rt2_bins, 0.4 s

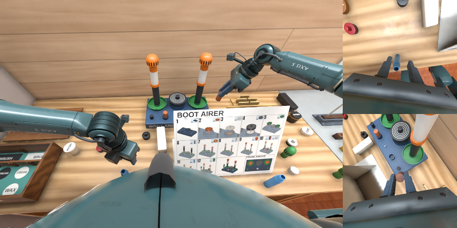R 567 -261 215, 16 44 -89, 94 -34 0, 23. L 312 143 138, 3 -1 -100, -39 -92 -1, 42. Base. Head -3 49. Camera 107 -5 614, 65 -4 -76, -6 -100 0

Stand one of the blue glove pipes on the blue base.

0 129 191 87 110 136 153 214 106 139 125 129 131 128 157 128 128 128 128 128
